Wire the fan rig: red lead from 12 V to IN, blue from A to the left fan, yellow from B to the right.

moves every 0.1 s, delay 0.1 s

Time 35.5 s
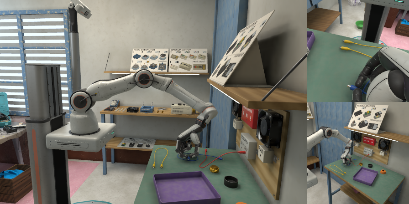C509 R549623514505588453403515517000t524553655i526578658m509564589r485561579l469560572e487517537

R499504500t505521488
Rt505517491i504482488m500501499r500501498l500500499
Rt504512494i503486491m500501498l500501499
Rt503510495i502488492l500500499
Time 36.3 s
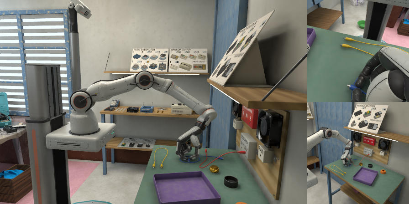C509 R549625514506588453403516516000t524553655i526578657m509565588r486561579l468559572e487517538

R499503500
R499503500
R499504500
R499505499
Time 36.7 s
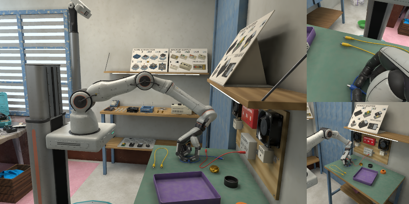C509 R549626514506588453403516516000t525552655i526578657m509565588r486561579l468559572e488518538

R499499499t503513494i503487492m500499501
hold
hold
hold
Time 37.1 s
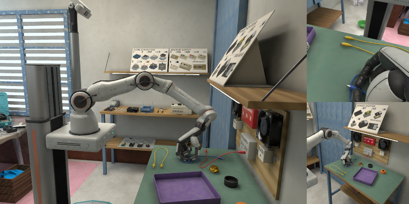C509 R549626514506588453403516516000t525552655i527578657m509564589r486561579l468559572e488518538

hold
hold
R499498500t502508497i501492496
R499498500500501500500t500501499i500499499
R499498499t500499500i500501500
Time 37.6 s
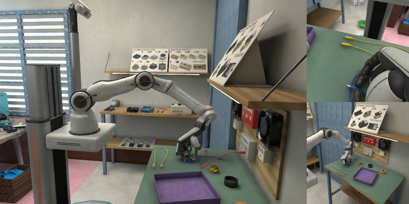C509 R549626514506588453403516517000t525552655i527578657m509564589r486561579l468559572e488518538

R499498499t500498500i500502500
R499497499t500497500i500502500
R499497500t500497500i500503500
R500496500t500493500i499508500m500499505r500498503l501498503
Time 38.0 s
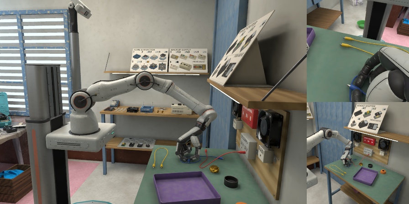C509 R549625514506588453403516517001t525549655i527580657m509564589r486561579l468559572e487518538

R500494500t500493500i498509500m500499508r500498505l501498505
R500489500t500496500m500499508r500497510l501497508
R501485502m499500509l501498507
R505482505m499500508r500500505l501499503
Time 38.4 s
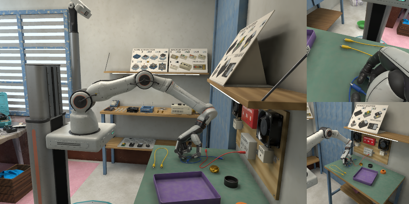C509 R550621514506588453403516517011t525544655i525589657m509562599r486558588l469556580e487516538

R509482508m500500506r500500503l501500502
R511485509m500500503r500500503l501500503
R510490509
R508493507m500500501r500499502l500500503
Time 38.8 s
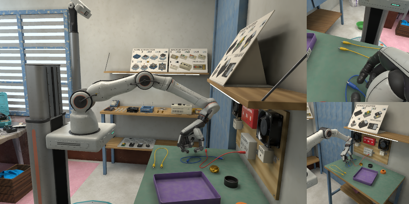C509 R554615518506588453403516517011t525544655i525590657m509562605r486558592l470555583e488519540

R505496505r500499502
R503498502
hold
hold
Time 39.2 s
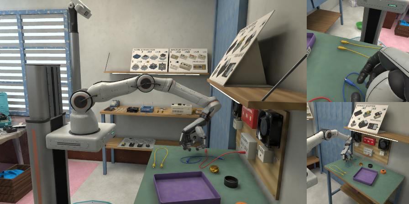C509 R556614520505588453403515517011t525544655i525590657m509562605r486557594l469555585e489521540

hold
R498498509502504498500
R496498519503510496500
R495498527503515495500
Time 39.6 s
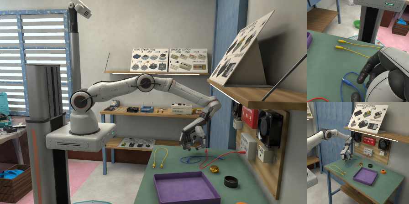C509 R556613524505589454405518525011t525544655i525590657m509562605r486557594l469555585e488520541

R495499533503518495500
R494498538502521494500
R493497541501525494500
R492497539500526495500
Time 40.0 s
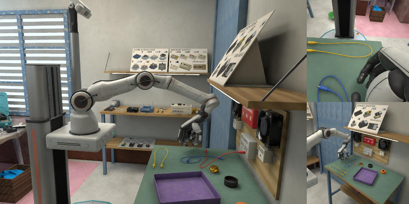C509 R553613541498589455419526553011t525544655i525590657m509562605r486557594l469555585e487517543

R493497535500526495500
R495498530499526495500
R496497527499526496500
R499497522499526496500
